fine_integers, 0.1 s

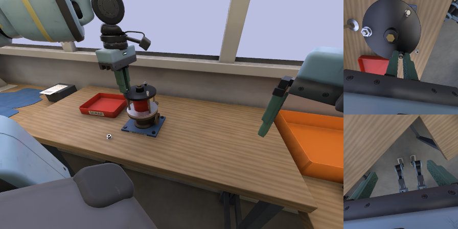R 432 17 207, 0 0 -100, 0 -100 0, 110. L 385 468 165, 0 0 -100, -90 -43 0, 12. Camera 202 62 357, 57 58 -58, 71 -70 0
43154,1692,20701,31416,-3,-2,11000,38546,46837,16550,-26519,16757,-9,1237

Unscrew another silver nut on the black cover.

43179,1712,20676,31414,-11,-6,11000,38480,46762,16450,-29912,9454,10,36
